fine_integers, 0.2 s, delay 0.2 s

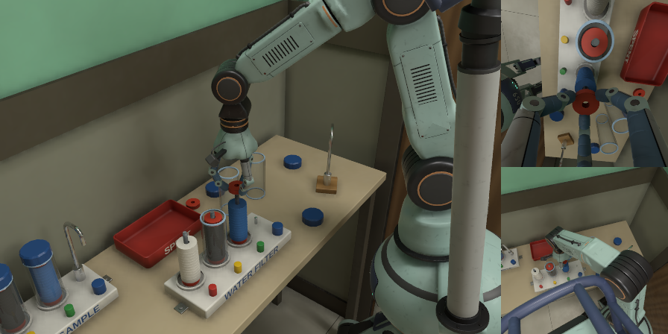R 379 56 1013, 0 -1 -100, 75 -66 0, 34, tips 0 -23 146, 23 13 146, -22 13 146. Base. Camera 66 868 1619, 27 -80 -54, -95 -31 -2
37865,5555,101333,28578,12894,-52,3368,0,-2282,14623,2281,1290,14635,-2208,1274,14606,0,0,0

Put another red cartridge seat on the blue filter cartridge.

37921,5476,100816,28586,12904,-27,1884,0,-1737,14424,1602,873,14358,-1592,924,14355,2,-1,0
